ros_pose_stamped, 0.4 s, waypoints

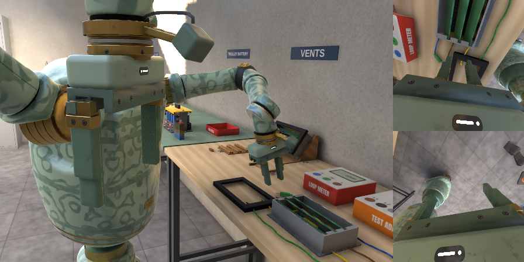R 351 -449 323, 0 0 -100, 0 -100 0, 110. L 485 150 102, 20 16 -97, -75 -61 -26, 33. Base. Camera 517 -727 443, -29 93 -23, 95 30 2
right_pose: {position: {x: 0.3515, y: -0.4493, z: 0.3231}, orientation: {x: -1.000, y: 0.000, z: 0.000, w: 0.001}}
right_gripper: {position: 0.1100}
left_pose: {position: {x: 0.4845, y: 0.1498, z: 0.1021}, orientation: {x: -0.896, y: 0.425, z: -0.055, w: 0.117}}
left_gripper: {position: 0.0334}
base: {forward: 0.0000, left: 0.0000, turn_left: 0.000}

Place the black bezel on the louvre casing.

right_pose: {position: {x: 0.3513, y: -0.4491, z: 0.3233}, orientation: {x: -1.000, y: 0.000, z: 0.000, w: 0.000}}
left_pose: {position: {x: 0.4463, y: 0.2408, z: 0.0758}, orientation: {x: -0.905, y: 0.425, z: 0.002, w: 0.001}}
left_gripper: {position: 0.0364}
